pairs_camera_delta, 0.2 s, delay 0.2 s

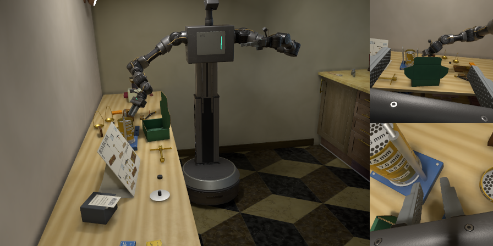R -359 -60 2128, -47 86 -21, -71 -22 67, 26. L 395 -515 2080, -99 13 -7, -10 -22 97, 110. Base. Camera 1637, -3 -94 -35

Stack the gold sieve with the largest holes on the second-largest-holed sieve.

R: position x=-49 y=+34 z=+78 rotation rx=-0.7 ry=-1.5 rz=+0.2 | L: position x=+0 y=+0 z=+0
